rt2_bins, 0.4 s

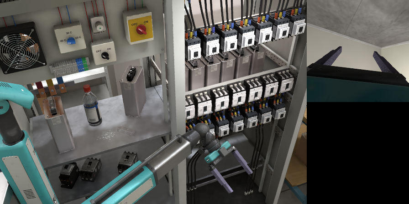R 766 183 -3, 47 -69 -56, 83 56 1, 128. Camera 366 -609 1116, 6 78 -62, 99 -13 -7

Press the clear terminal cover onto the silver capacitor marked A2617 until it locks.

0 113 148 152 165 105 155 8
